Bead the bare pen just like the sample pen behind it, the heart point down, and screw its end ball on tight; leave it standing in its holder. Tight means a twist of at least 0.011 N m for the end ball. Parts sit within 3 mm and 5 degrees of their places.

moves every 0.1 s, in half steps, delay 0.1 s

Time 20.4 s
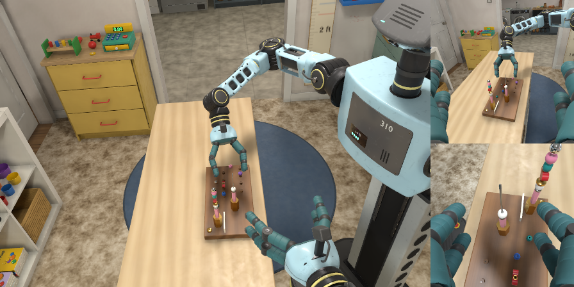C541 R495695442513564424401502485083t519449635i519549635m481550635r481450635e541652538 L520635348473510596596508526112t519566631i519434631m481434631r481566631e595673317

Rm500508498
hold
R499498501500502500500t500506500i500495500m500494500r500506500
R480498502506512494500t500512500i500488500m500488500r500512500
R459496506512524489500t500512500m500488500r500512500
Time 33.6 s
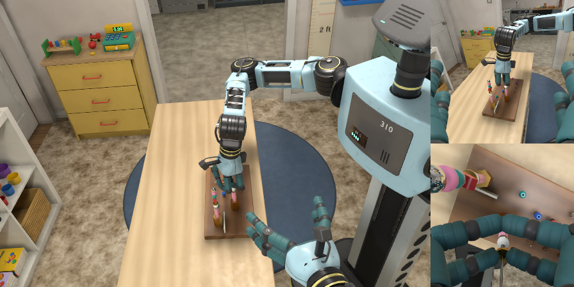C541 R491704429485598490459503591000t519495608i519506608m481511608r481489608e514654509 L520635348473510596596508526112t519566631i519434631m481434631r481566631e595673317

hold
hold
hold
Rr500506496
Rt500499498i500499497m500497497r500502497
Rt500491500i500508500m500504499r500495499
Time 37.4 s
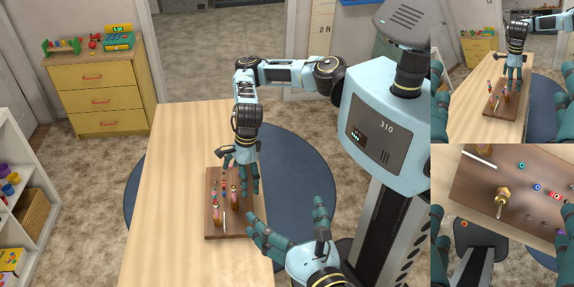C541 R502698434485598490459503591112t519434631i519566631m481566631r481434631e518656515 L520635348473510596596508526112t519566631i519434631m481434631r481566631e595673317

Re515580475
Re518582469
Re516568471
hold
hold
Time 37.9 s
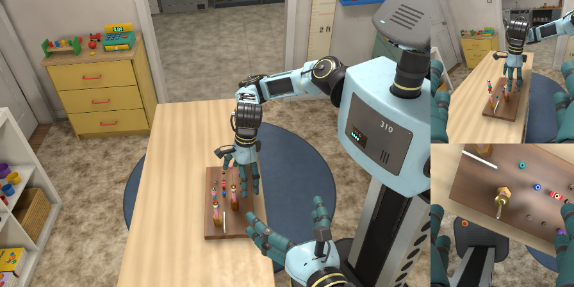C541 R502698434485598490459503591112t519434631i519566631m481566631r481434631e521674509 L520635348473510596596508526112t519566631i519434631m481434631r481566631e595673317

hold
hold
R503480503t500510500i500490500m500489500r500511500e492486500
R506462503t500512500i500488500m500488500r500512500e484470501
R507450504i500489500m500489500r500512500e480458502
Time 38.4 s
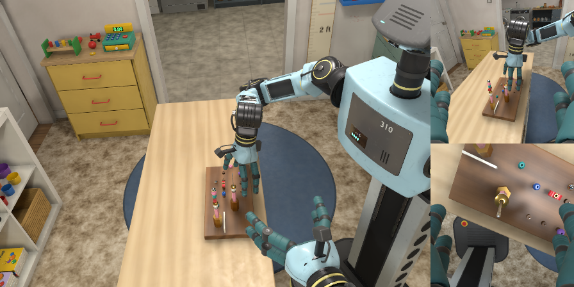C541 R502696434485598490459503591101t519442632i519559632m481559632r481441632e520672509 L520635348473510596596508526112t519566631i519434631m481434631r481566631e594673317

R507446504t500509499i500490499m500489499r500511499e480454502
R507446504t500510500i500489500m500489500r500511500e480452502
R504446507t500511500i500489500m500489500r500511500e483450502
R497452514t500511500i500489500m500488500r500512500e490452512
R491460522497498500500t500511500i500489500m500489500r500512500e501454524
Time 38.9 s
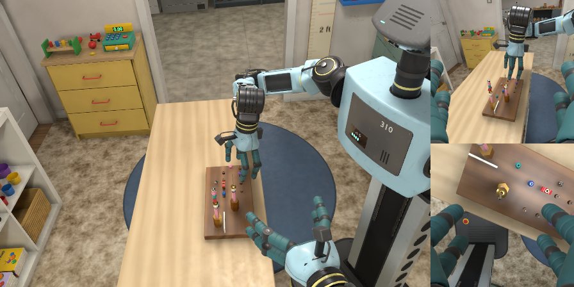C541 R503686435484598490459502591073t519456632i519545631m481545631r481455631e517664510 L520635348473510596596508526112t519566631i519434631m481434631r481566631e595673317

R485474528491490505500t500511500i500489500m500489500r500512500e517466544
R481488532487480512500t500512500i500489500m500488500r500512500e534474565
R479502536483472517500t500512500i500488500m500488500r500512500
R476512539480468519500t500513500i500488500m500488500r500512500
R475520538480468519500t500506500i500488500m500489500r500511500
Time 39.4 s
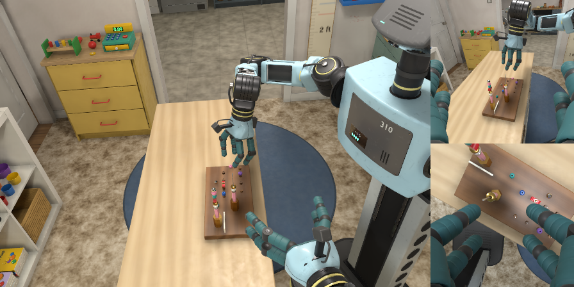C541 R499682442479595478446507584037t519475632i519528632m481527631r481473631e524655524 L520635348473510596596508526112t519566631i519434631m481434631r481566631e594673317

R474524539481470518500t500506500i500494500m500494500r500506500
R472526537481472518500t500502500r500502500
R472530537481472518500t500507498i500493498m500493498r500507498
R475532535481470518500t500501500i500497500m500498500r500502500
R478534535480470519500i500498500
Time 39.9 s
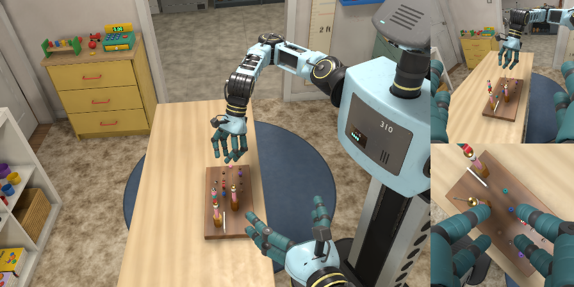C541 R492688449474588460428509569020t519483631i519518631m481518631r481482631e541643539 L520635348473510596596508526112t519566631i519434631m481434631r481566631e594673317

R479538533480470519500
R481540532480470519500t500499500
R482544528481474518500
R487548524483476517500
R493550515485478517500
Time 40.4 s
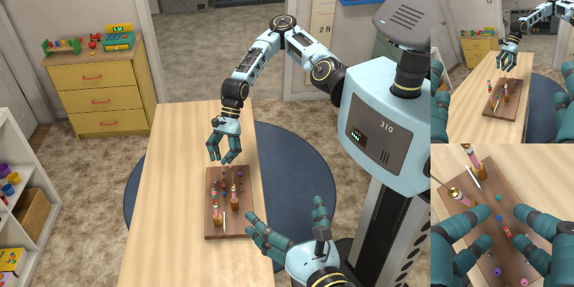C541 R488697454473578443414508550022t519481631i519519631m481519631r481481631e550634543 L520635348473510596596508526112t519566631i519434631m481434631r481566631e594673317

R498552510487478515500
R504554504487476515500
R506554500486476514500
R507554499486478514500
R506550497488480514500
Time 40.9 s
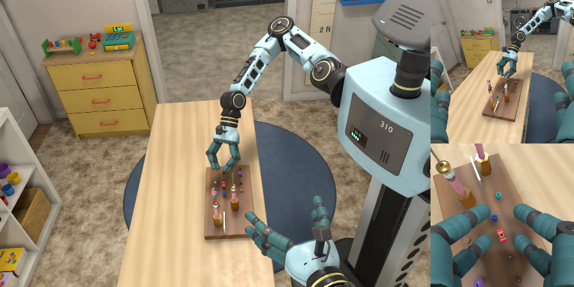C541 R488709455477568430406503534022t519481631i519519631m481519631r481481631e549637543 L520635348473510596596508526112t519566631i519434631m481434631r481566631e594673317

R504536499491488511500
hold
hold
hold
hold
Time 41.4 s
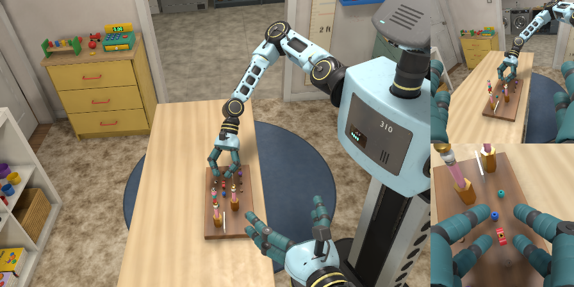C541 R488713455477564427404500529022t519481631i519519631m481519631r481481631e548640543 L520635348473510596596508526112t519566631i519434631m481434631r481566631e594673317

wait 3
R504498499500498500500
hold
hold
R503500500
hold
hold
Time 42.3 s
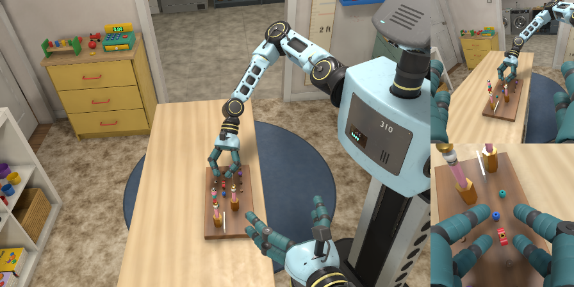C541 R488713455478564426404500528022t519481631i519519631m481519631r481481631e548640542 L520635349473510596596508526112t519566631i519434631m481434631r481566631e594673317

R502512496
R499526490501500499500
R498536486
R498538486
R497532489
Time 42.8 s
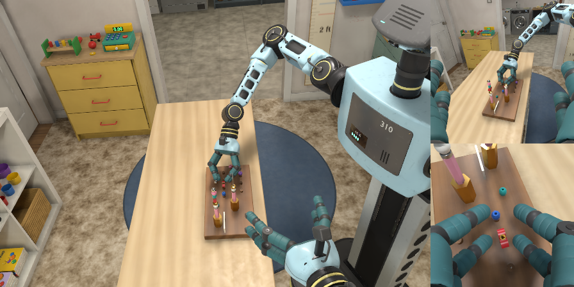C541 R488719453479565427404500528022t519481631i519519631m481519631r481481631e545644541 L520635348473510596596508526112t519566631i519434631m481434631r481566631e594673317

R500524492
R502514496
hold
hold
hold
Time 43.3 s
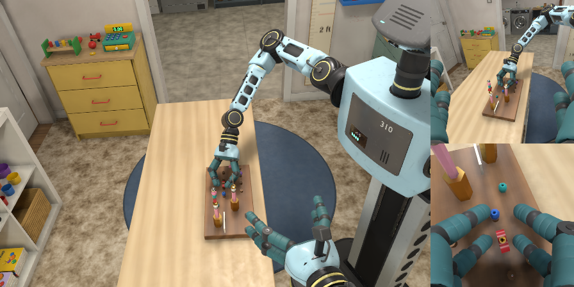C541 R488722452479565427404500528022t519481631i519519631m481519631r481481631e543646540 L520635348473510596596508526112t519566631i519434631m481434631r481566631e594673317

Rt500505500i500495500m500494500r500505500
hold
Rt500505500i500495500m500494500r500506500
Rt500505500i500494500m500494500r500506500
Rt500505500i500495500m500494500r500506500
Rt500505500i500495500m500494500r500506500
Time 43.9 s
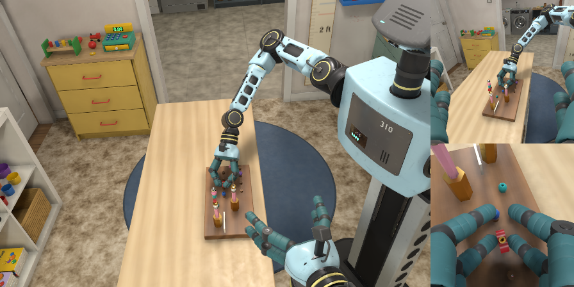C541 R488722451478565427404500528007t519488631i519512631m481511632r481488631e543646540 L520635349473510596596508526112t519566631i519434631m481434631r481566631e594673317

Rt500505500i500494500m500499500r500501500
Rt500505500i500495500
R501496501t500501499i500498499m500496498r500504498
R501474501t500503498i500495497m500490496r500510496
R501446499t500504497i500493496m500488495r500511495
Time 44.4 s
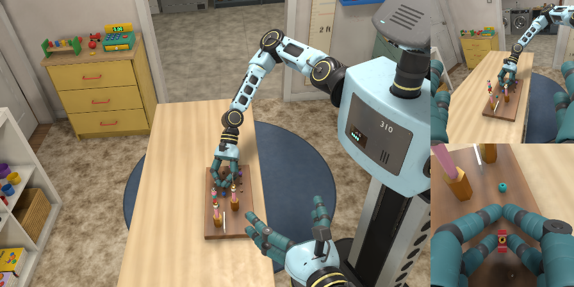C541 R487721452478565427404500528000t519493631i519507631m481510632r481489632e544646541 L520635349473510596596508526112t519566631i519434631m481434631r481566631e594673317

R509414489499496501500t500504498m500489496r500511496
R516394479499490501500
R523382467497484500500
R528378457497478500500
R531378448494474500500
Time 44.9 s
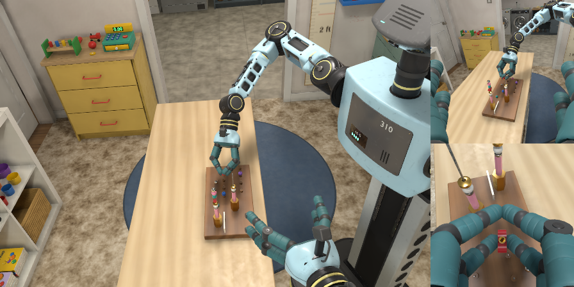C541 R491699447484564425402500521000t519494630i519506630m481510632r481490632e548639542 L520635349473510596596508526112t519566631i519434631m481434631r481566631e594673317

R531382443494472500500
R529398434494474500500
R523420428496478501500
R514460437497484500500
R508492451497488500500
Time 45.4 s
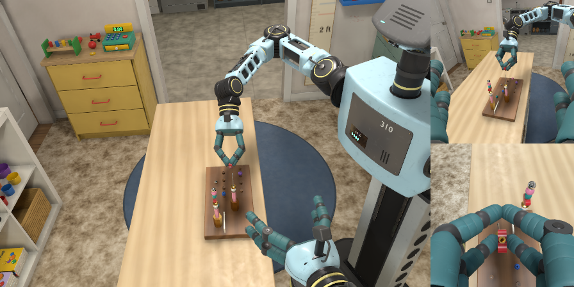C541 R496680433497562422400500504000t519494630i519506630m481510632r481490632e542643539 L520635348473510596596508526112t519566631i519434631m481434631r481566631e594673317

R505508470
hold
hold
hold
hold
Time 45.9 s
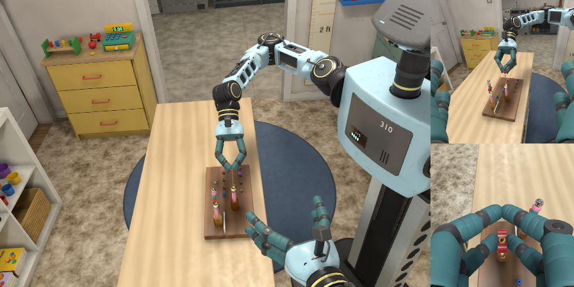C541 R497681430499561421400500501000t519494630i519506630m481510632r481490632e539646538 L521635348473510596596508526112t519566631i519434631m481434631r481566631e594673317

hold
R500504500506498500500
R500510500508498500500
R500514500
R501516501506500500500
R503524500
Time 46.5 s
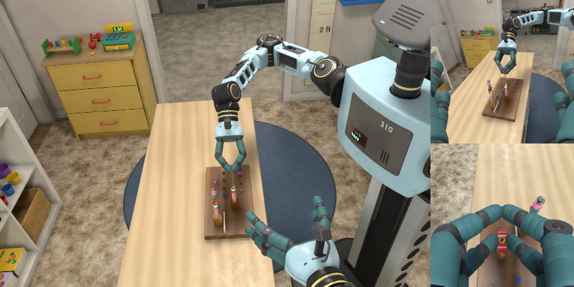C541 R496683429500564423400500500000t519494630i519506630m481510632r481490632e537648537 L520635348473510596596508526112t519566631i519434631m481434631r481566631e594673317

R503532500
R501538501
R501538501
R501538501
R501538501
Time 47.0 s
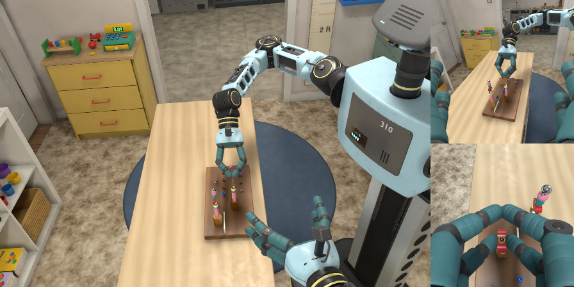C541 R496689429500565424400500500000t519494630i519506630m481509632r481490632e537649536 L520635348473510596596508526112t519566631i519434631m481434631r481566631e594673317

R501534501
R501528501
R501518501
hold
hold
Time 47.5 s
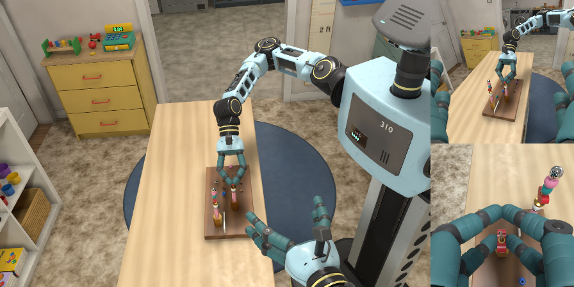C541 R496696429500565424400500501000t519494630i519506630m481509632r481490632e537651536 L520635348473510596596508526112t519566631i519434631m481434631r481566631e594673317

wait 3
Rt500502499i500496498m500492496r500509496
Rt500496500i500503500m500499498r500502498
Rt500490501i500510501m500507499r500494499
Rt500489501i500512501m500509500r500492499
Rm500510500r500492500
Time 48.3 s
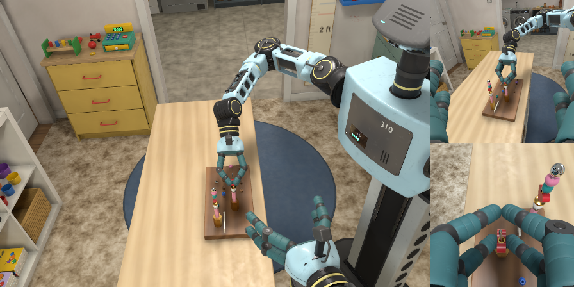C541 R496696429500565424400500501007t519488631i519511631m481512631r481487631e537651536 L520635348473510596596508526112t519566631i519434631m481434631r481566631e594673317

Rm500505500r500495500
Rt500498500m500502500r500498500
hold
R504498513
R503496535
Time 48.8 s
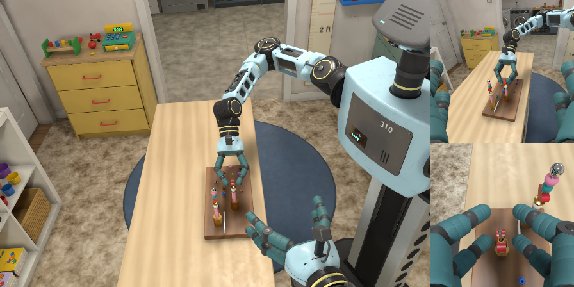C541 R496696430500565424400500501021t519481631i519518631m481519631r481481631e537651536 L520635348473510596596508526112t519566631i519434631m481434631r481566631e594673317

R498500562
R494508586
R477530577497500500500
R458558543496500501500
R443578504494500500500
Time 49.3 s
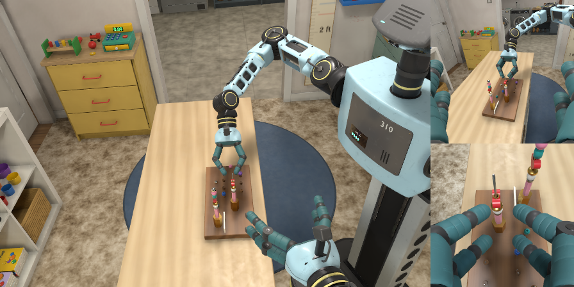C541 R493700444499564423400500501021t519481631i519518631m481519631r481481631e543644540 L521635349473510596596508526112t519566631i519434631m481434631r481566631e594673317

R441586479496500501500
R450574465496500501500e449564458
R466554458e456552459
R483530461e471538470
R492514474e482522481
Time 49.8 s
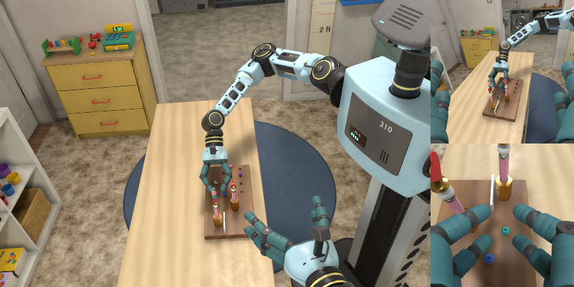C541 R483715437500561421400500500021t519481631i519518631m481519631r481481631e534657533 L520635349473510596596508526112t519566631i519434631m481434631r481566631e594673317

Re492508491
hold
R503498500500500500500
hold
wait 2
R503512494
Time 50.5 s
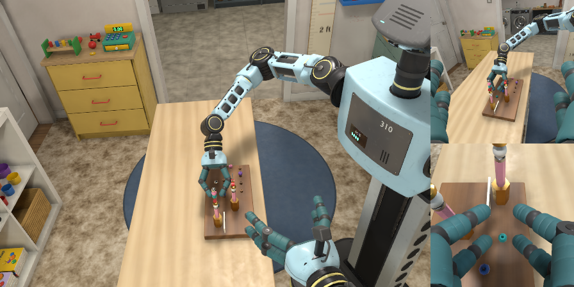C541 R482715436500561421400500500021t519481631i519518631m481519631r481481631e533657532 L520635348473510596596508526112t519566631i519434631m481434631r481566631e595673317

R502526490
R502538484
R502538484
R503534486
R502526490
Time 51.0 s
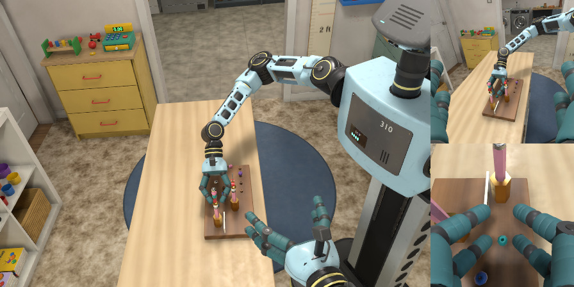C541 R482722433500561421400500500021t519481631i519518631m481519631r481481631e531661529 L520635348473510596596508526112t519566631i519434631m481434631r481566631e594673317

R503514494
R503506497
hold
hold
hold
R501498501
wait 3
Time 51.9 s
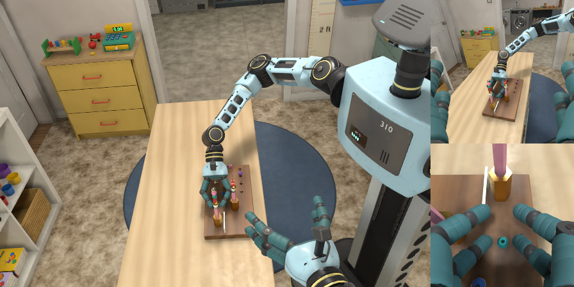C541 R482724432500561421400500500021t519481631i519518631m481519631r481481631e531663528 L520635348473510596596508526112t519566631i519434631m481434631r481566631e595673317

Rt500505500i500495500m500495500r500505500
hold
Rt500505500i500495500m500495500
Rt500505500i500495500m500495500r500505500
Rt500505500i500495500m500495500r500505500
Rt500505500i500495500m500495500r500505500
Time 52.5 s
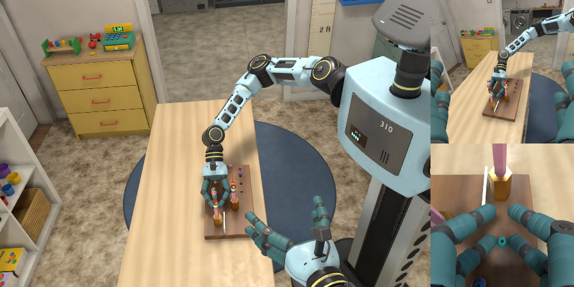C541 R482724432500561421400500500007t519489631i519512631m481513631r481487631e531662528 L520635348473510596596508526112t519566631i519434631m481434631r481566631e595673317

Rt500505500i500495500m500500499r500499500
Rt500505500i500495500m500500499r500499499
R501496501t500501500i500499500m500496499r500503499
R501478507t500502498i500495497m500491497r500509497
R501452516t500503497i500493496m500489496r500511496
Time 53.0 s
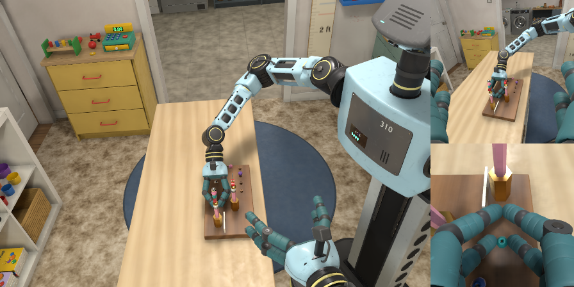C541 R482724432500561421400500500000t519493631i519508631m481513631r481487631e531662528 L520635348473510596596508526112t519566631i519434631m481434631r481566631e595673317

R504424527500498500500m500490496
R506404536500496500500
R512390541500492500500
R516384540500490500500
R525382523500488500500
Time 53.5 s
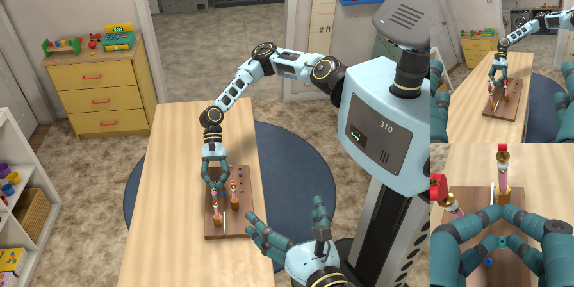C541 R483704440502562421400499497000t519493630i519506630m481512631r481488631e536652535 L520635349473510596596508526112t519566631i519434631m481434631r481566631e595673317

R535382499499486499500
R546388473499486499500
R551396455499486499500
R552414445500488500500
R550436445500488500500
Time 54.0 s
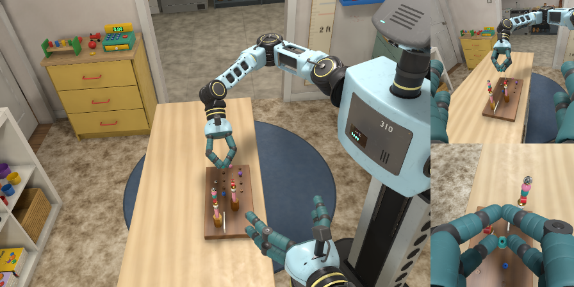C541 R492681435509562422401500488000t519493630i519506630m481512631r481488631e537647537 L520635348473510596596508526112t519566631i519434631m481434631r481566631e594673317

R536480460
R520516478
R509528492499498499500
R504518499
hold
